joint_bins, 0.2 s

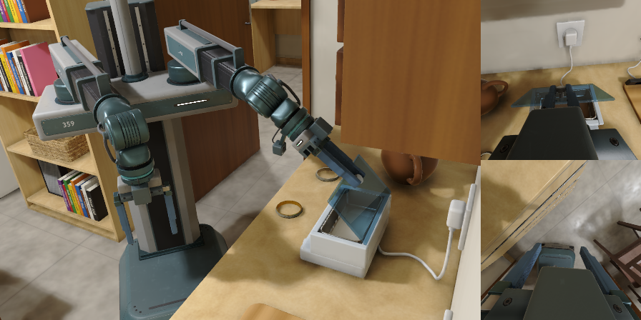R joints -14 76 128 0 -90 14, 636 -20 77, 0 0 -100, 0 -100 0, 80. L joints 9 78 78 -37 -51 50, 731 391 167, 55 56 -62, 72 -70 0, 19. Torso joints 669. Camera 1373 26 625, -85 18 -49, 25 96 -9

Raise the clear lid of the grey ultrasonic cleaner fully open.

128 128 128 128 128 128 255 128 128 128 128 128 128 97 128
